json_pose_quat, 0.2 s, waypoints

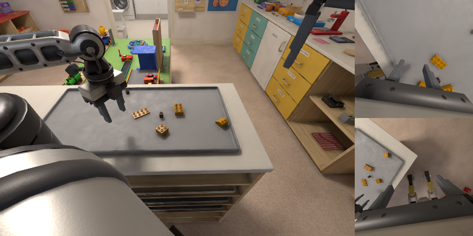R 404 8 317, 0 0 -100, 0 -100 0, 110. L 244 427 93, 0 0 -100, 99 17 0, 49. Base. Head 40 46. Camera 102 52 430, 53 45 -72, 64 -76 0
{"right": {"position": [0.404, 0.008, 0.317], "rotation": [0.000, 1.000, 0.000, 0.000], "gripper": 0.110}, "left": {"position": [0.244, 0.427, 0.093], "rotation": [0.002, -0.644, -0.765, 0.001], "gripper": 0.049}, "base": [0.000, 0.000, 0.000], "head": [0.701, 0.800]}

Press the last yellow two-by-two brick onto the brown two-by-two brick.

{"right": {"position": [0.403, 0.008, 0.317]}, "left": {"position": [0.277, 0.389, 0.081], "rotation": [0.000, -0.670, -0.742, 0.001]}, "head": [0.698, 0.800]}
